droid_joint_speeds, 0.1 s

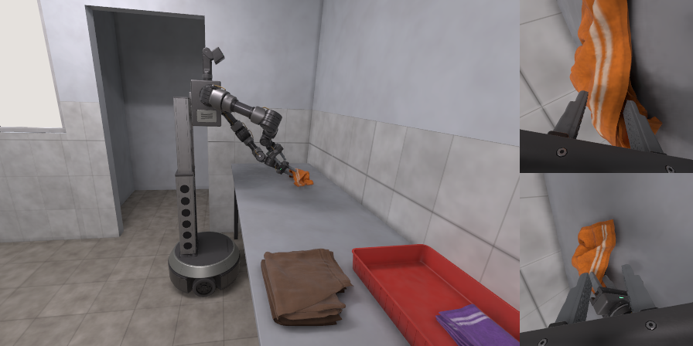R joints 72 30 -106 109 -39 -55 41, 553 -131 199, 62 16 -77, -74 -20 -64, 40. L joints 41 -7 -94 26 27 -27 -46, 696 27 62, 90 -9 -42, -30 58 -76, 46. Torso joints 934. Base. Camera 92 -1753 638, 18 94 -30, 98 -17 4

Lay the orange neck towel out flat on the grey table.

[0.00, -0.01, 0.00, 0.00, -0.02, 0.00, 0.02, 0.64, 0.01, -0.18, -0.03, -0.41, -0.07, 0.20, 0.16, 0.58, 0.000, 0.000, 0.000, 0.00]
